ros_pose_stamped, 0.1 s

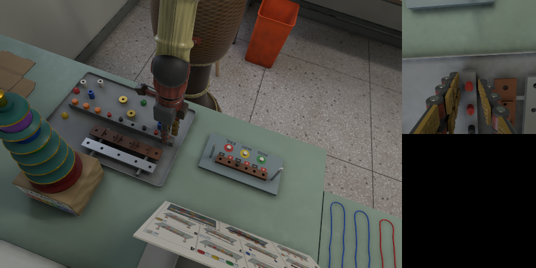R 595 -39 52, -1 0 -100, 96 -29 -1, 28. Base. Camera 1016 -1 743, -53 8 -84, -6 99 13
pose: {position: {x: 0.5952, y: -0.0389, z: 0.0523}, orientation: {x: -0.802, y: -0.597, z: 0.004, w: 0.003}}
gripper: {position: 0.0284}
base: {forward: 0.0000, left: 0.0000, turn_left: 0.000}

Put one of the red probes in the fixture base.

pose: {position: {x: 0.5952, y: -0.0389, z: 0.0523}, orientation: {x: -0.802, y: -0.597, z: 0.003, w: 0.003}}
gripper: {position: 0.0005}
